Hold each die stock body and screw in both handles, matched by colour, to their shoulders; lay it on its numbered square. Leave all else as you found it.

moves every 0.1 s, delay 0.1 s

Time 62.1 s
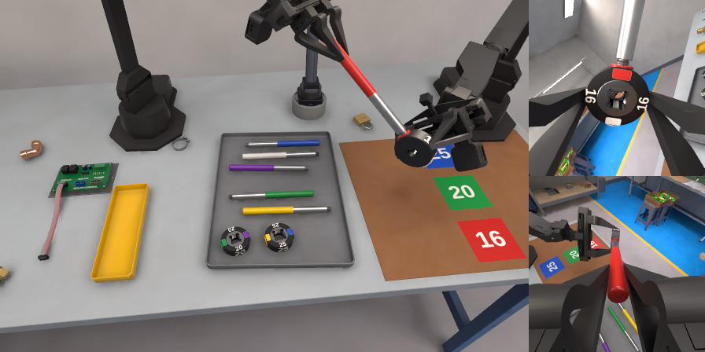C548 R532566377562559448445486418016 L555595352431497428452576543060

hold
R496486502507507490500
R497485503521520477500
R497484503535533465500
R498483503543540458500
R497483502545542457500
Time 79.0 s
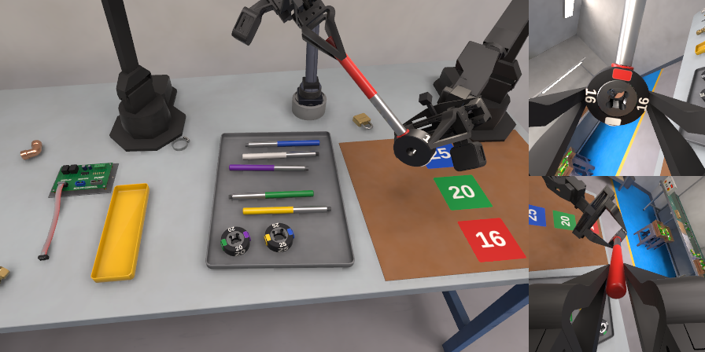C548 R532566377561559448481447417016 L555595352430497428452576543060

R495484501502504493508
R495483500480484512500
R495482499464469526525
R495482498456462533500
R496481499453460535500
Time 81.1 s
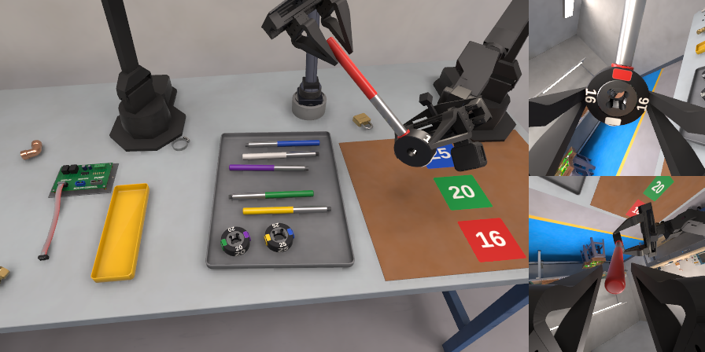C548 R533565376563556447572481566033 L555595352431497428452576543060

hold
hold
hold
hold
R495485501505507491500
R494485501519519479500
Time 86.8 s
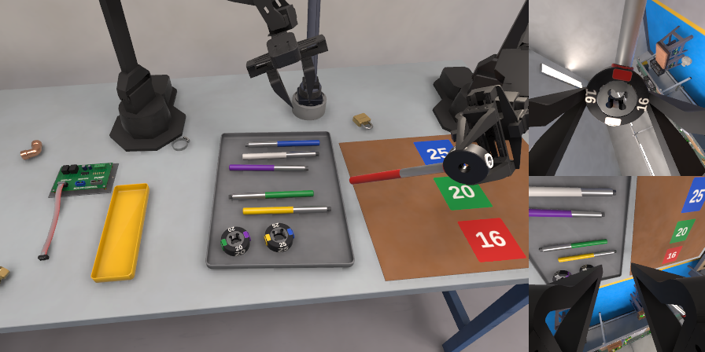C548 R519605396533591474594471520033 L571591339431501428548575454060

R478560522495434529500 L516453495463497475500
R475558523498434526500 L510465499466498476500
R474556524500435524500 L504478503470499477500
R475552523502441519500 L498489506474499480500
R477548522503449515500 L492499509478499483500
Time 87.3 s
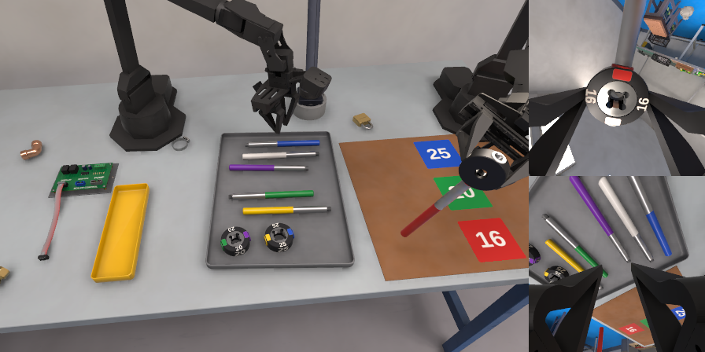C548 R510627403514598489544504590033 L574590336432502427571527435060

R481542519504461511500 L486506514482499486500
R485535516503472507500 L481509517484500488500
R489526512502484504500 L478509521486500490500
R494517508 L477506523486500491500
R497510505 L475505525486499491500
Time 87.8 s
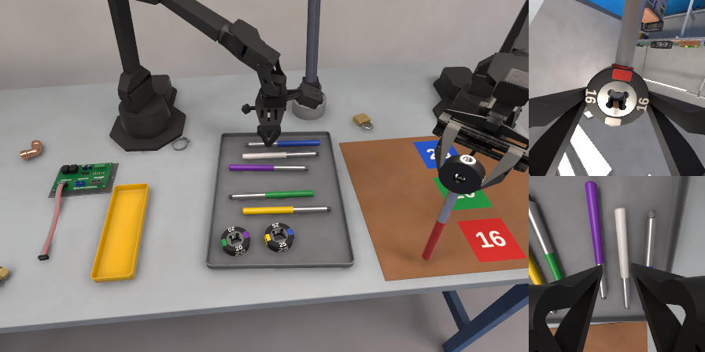C548 R503642409504600496499504600033 L569597341433502425574496433060

L474504525485499490500
L474503525485499490500
L474503525484499489500
L474504525484499489500
L474505525484499489500
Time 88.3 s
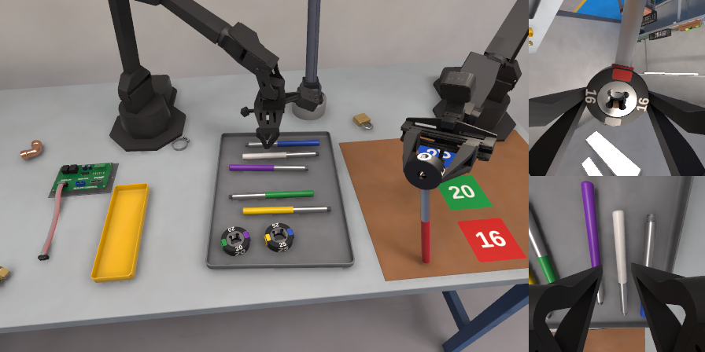C548 R503644410504600497498503600033 L559604349435502424572471437060

L475506524484500489500
L476505523484500489500
L477499519485499491500
L479492515486499494500
L483488510488499497500
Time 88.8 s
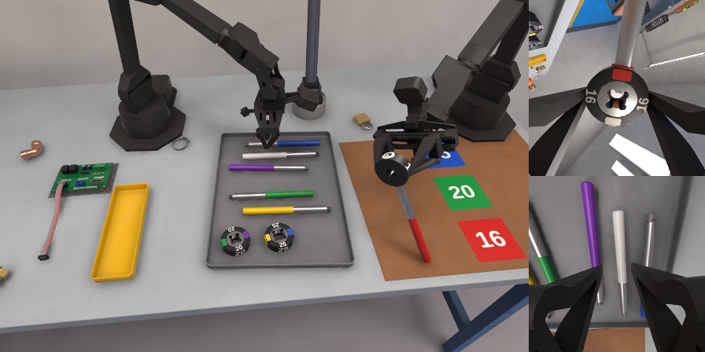C548 R502644410504600497498503600033 L550611357435502424565449444060

L487485506490500499500
L491482503
hold
hold
hold
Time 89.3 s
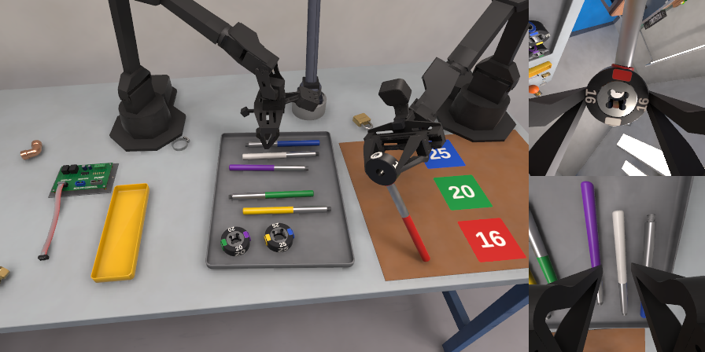C548 R502644410503600497498503600033 L547613360436501423563443447060

R502502502 L497477499
R503505503500499500500 L498475500495500504500
R503512504
R503517505501499501500
R503522504
R502524502500499500500
R501523501
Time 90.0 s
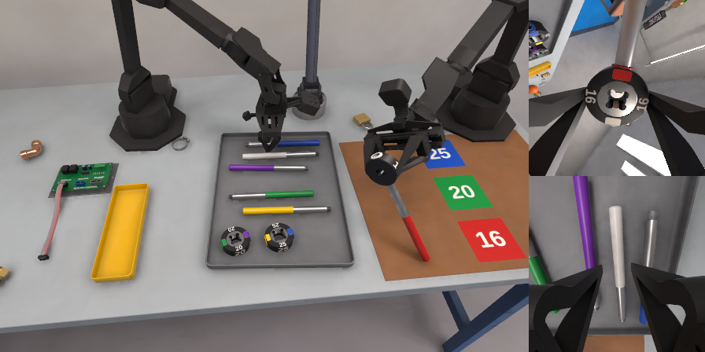C548 R503649411503600497497503600033 L547613360436501423563444447060

R501520500
R501516500
R501511500
hold
R501503500
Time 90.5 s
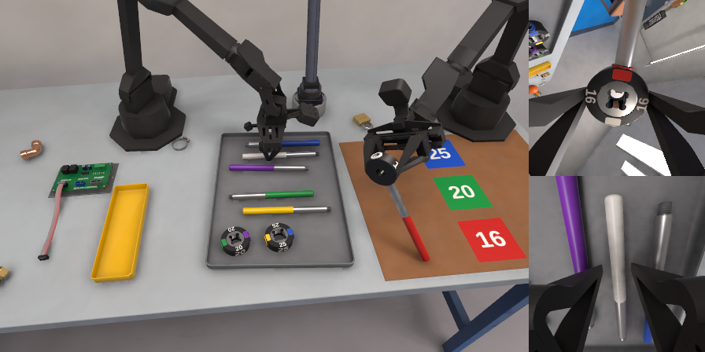C548 R503656411503600497497503600033 L547613360436501423563444447060

hold
L498475500
hold
hold
R500499500499500500481
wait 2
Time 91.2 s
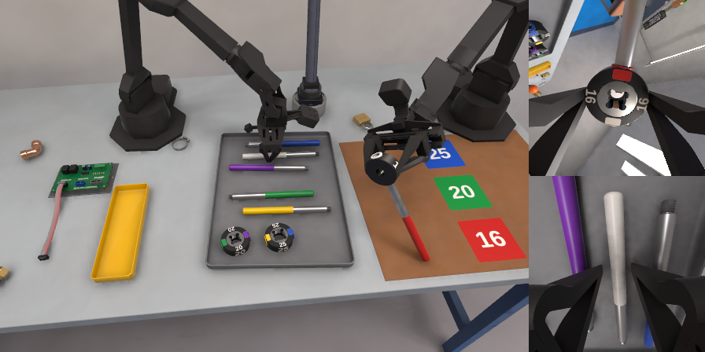C548 R503657411503600497497503600033 L547613360436501423563444447060

R501499501
hold
hold
hold
hold
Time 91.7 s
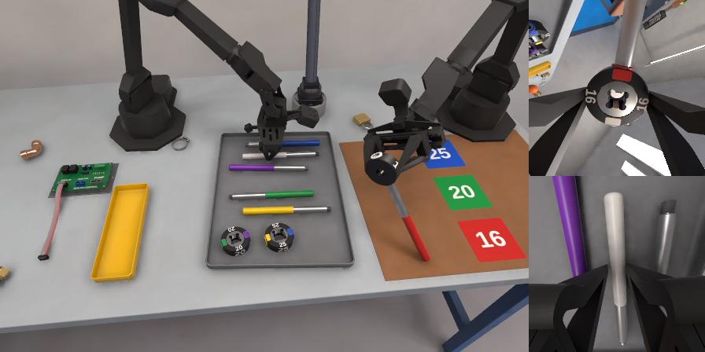C548 R503657411502600497497503600016 L547613360436501423563444447060

R503493499499500498500
R507481496498500495500
R510472496497500493500
R511465496496500492500
R514455496495498491500
R517447495493496489500
R521441495493491487500
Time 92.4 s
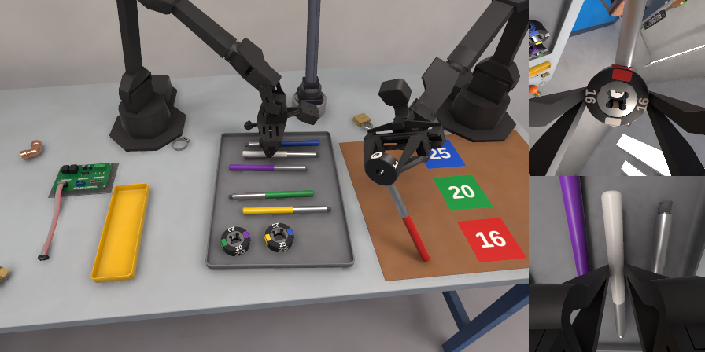C548 R504654411504600495496505600016 L547613360436501423563444447060

R525436493492486485500
R530433493492481482500
R535431494492475480500
R539431498493470477500
R541432503494467476500
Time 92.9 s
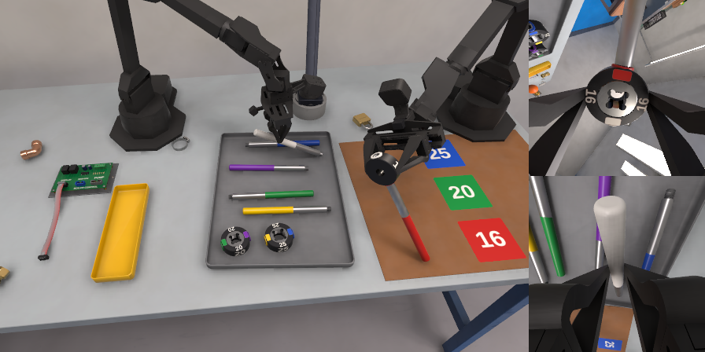C548 R511639410518598491478513597016 L547613360436501423563444447060

R540433508496467475500
R538435514498467476500
R533440517499470477500
R528449517501474480500
R522460515501480484500
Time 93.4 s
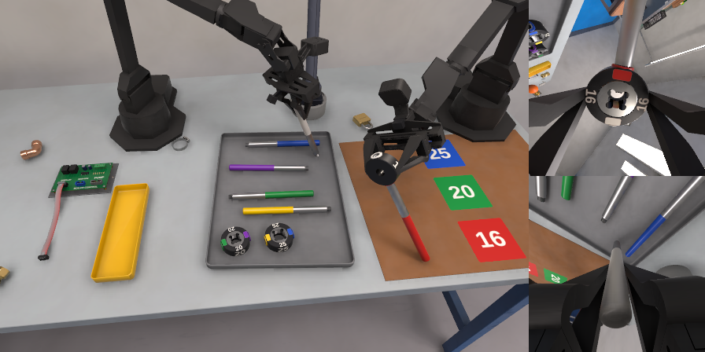C548 R525623414542591504441524577016 L547613360436501423563444447060

R517469512502486488500
R512477508501492492492
R508483504501496494492
R506487501500498496492
hold
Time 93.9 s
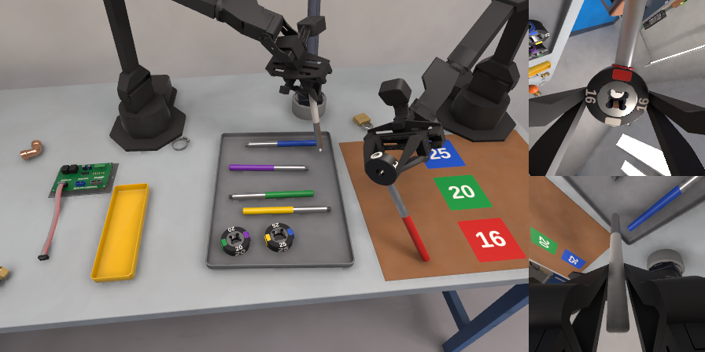C548 R530616419550585516430530565016 L547613360436501423563444447060

R504489499500500497500
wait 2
R502480496498500495500
R500469494496500493500
R499460490494500492500
R499451486493499490500
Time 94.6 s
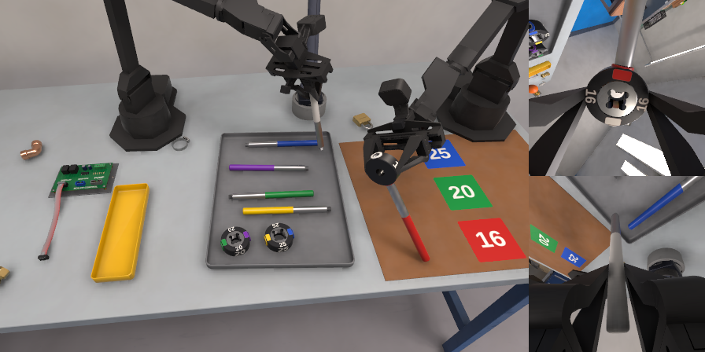C548 R531616418551585516430530564015 L547613360436501423563444447060

R498440482491499488500
R497432479490499487500
R495426476490500486500
R493422475489500486500
R492420475489500485500
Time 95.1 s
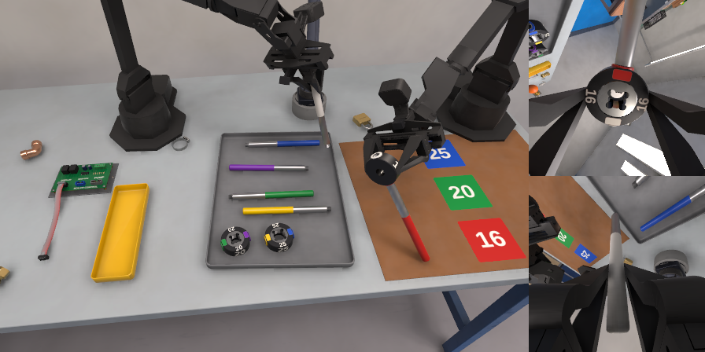C548 R530605412556582511431539561015 L547612360436501423563444447060

R492421476489499485500
R494428474490499486500
R497435471490499487500
R501442468490500488500
R505451465491500488500
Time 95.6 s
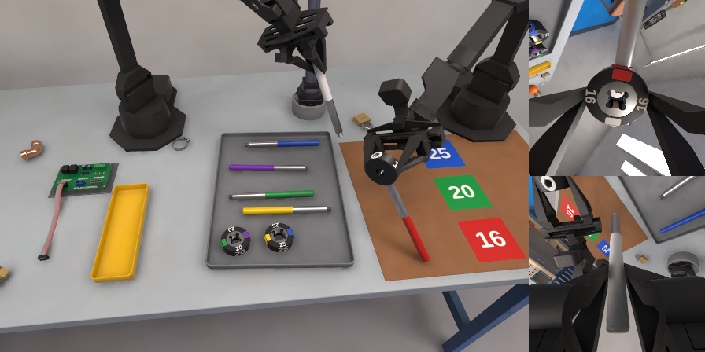C548 R529586401565576503435553555015 L547612360436501423563444447060

R509461464492500489500
R510469464492500490500
R510475470493501492500
R508479477494501493500
R507483485
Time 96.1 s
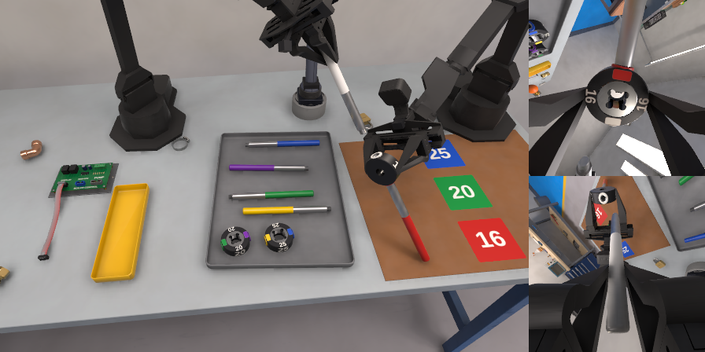C548 R532574388573569496442565549015 L547612360436501423563444447060

R505485491497500495500
hold
R502486497
hold
hold
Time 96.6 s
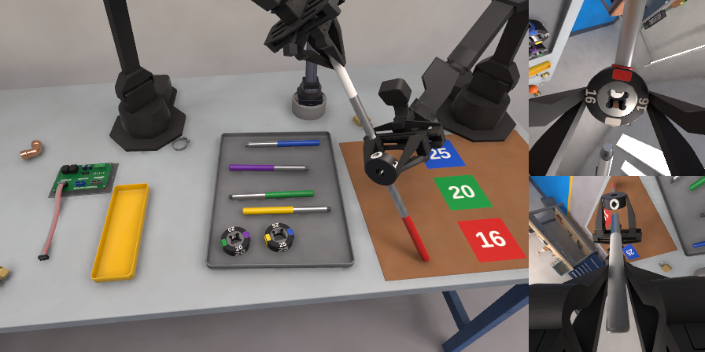C548 R534574384574567494443567548015 L547612360436501423563444447060

R501489497 L498473501494500505500
R501492495498501497500 L498472502
R502495491498502497500 L498471502
R502497489499503497500 L498472502494501505500
R502498489 L498471502
